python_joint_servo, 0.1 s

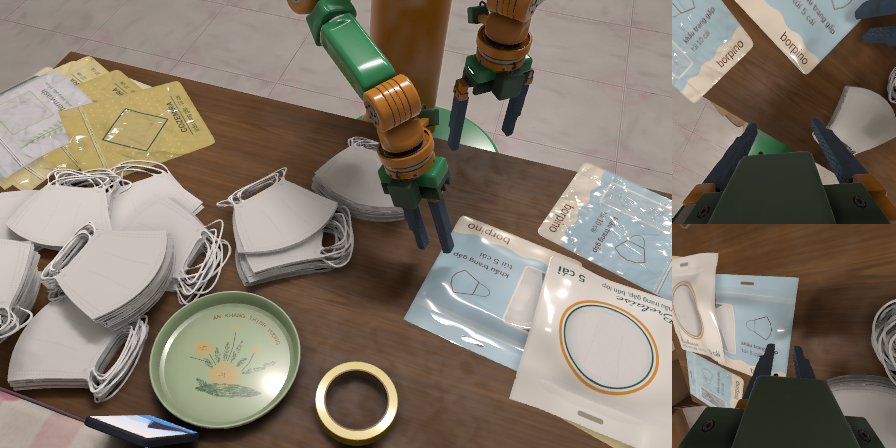R joints 1 15 -10 85 27 -65 53, 354 -161 56, 27 23 -93, -70 -61 -36, 27. L joints 7 -7 -54 91 1 -101 55, 226 -28 103, 0 0 -100, 0 -100 0, 80. Torso joints 539. Camera 808 -473 755, -59 22 -78, 34 94 0
right.servo_j([0.012, 0.264, -0.169, 1.475, 0.478, -1.140, 0.932])
right.gripper.move(0.027)
left.servo_j([0.120, -0.124, -0.948, 1.589, 0.026, -1.761, 0.958])
left.gripper.move(0.080)
torso.move(0.539)

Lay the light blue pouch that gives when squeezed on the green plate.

right.servo_j([0.027, 0.247, -0.179, 1.409, 0.473, -1.093, 0.915])
left.servo_j([0.120, -0.124, -0.947, 1.587, 0.026, -1.759, 0.958])
